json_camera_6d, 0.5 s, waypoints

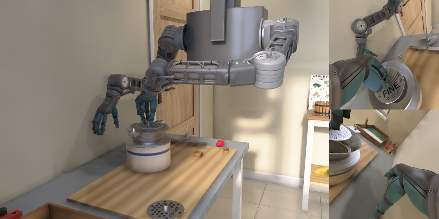R -241 84 1243, 2 98 19, -45 18 -87, 96, tips 15 -12 123, 21 106 124, 4 106 125, -13 107 122. L -61 45 1103, 3 98 20, 54 15 -82, 11, tips 15 -33 124, 24 -60 125, 6 -59 124, -10 -42 56. Base. Camera 449, -2 -98 -19
{"right": {"position": [-0.241, 0.084, 1.243], "rotation": [0.891, 0.068, -0.448, -0.453, 0.184, -0.872], "gripper": 0.096, "thumb": [0.015, -0.012, 0.123], "index": [0.021, 0.106, 0.124], "middle": [0.004, 0.106, 0.125], "ring": [-0.013, 0.107, 0.122]}, "left": {"position": [-0.061, 0.045, 1.103], "rotation": [0.838, -0.132, 0.529, 0.544, 0.153, -0.825], "gripper": 0.011, "thumb": [0.015, -0.033, 0.124], "index": [0.024, -0.060, 0.125], "middle": [0.006, -0.059, 0.124], "ring": [-0.010, -0.042, 0.056]}, "base": [0.000, 0.000, 0.000]}

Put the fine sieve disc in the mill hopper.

{"right": {"position": [-0.241, 0.085, 1.242], "rotation": [0.892, 0.067, -0.448, -0.452, 0.184, -0.873], "gripper": 0.096, "thumb": [0.015, -0.012, 0.123], "index": [0.021, 0.106, 0.124], "middle": [0.004, 0.106, 0.125], "ring": [-0.013, 0.107, 0.122]}, "left": {"position": [-0.066, 0.075, 1.112], "rotation": [0.838, -0.127, 0.530, 0.545, 0.154, -0.824], "gripper": 0.000, "thumb": [0.017, -0.047, 0.120], "index": [0.022, -0.049, 0.122], "middle": [0.006, -0.055, 0.122], "ring": [-0.010, -0.042, 0.057]}, "base": [0.000, 0.000, 0.000]}
